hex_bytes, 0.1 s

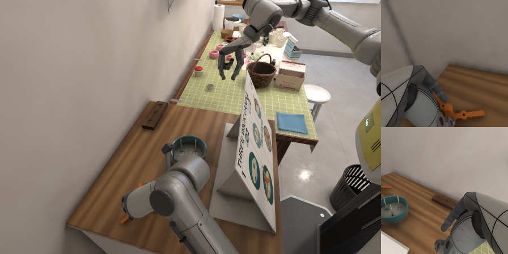R 142 383 674, -4 94 -34, -99 2 16, 8, tips 16 33 134, 17 68 136, 7 47 80, -11 43 71. L -151 546 261, -21 91 36, 86 0 51, 18, tips 15 -26 134, 16 -74 136, 7 -48 80, -11 -43 72. Base. Camera 599, -1 70 72, 100 1 0

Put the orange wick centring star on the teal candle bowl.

800800800800800800EA5800800800800800800800800800800800800800800800800800800DA08017DF80D802829800800800800800800800800800800
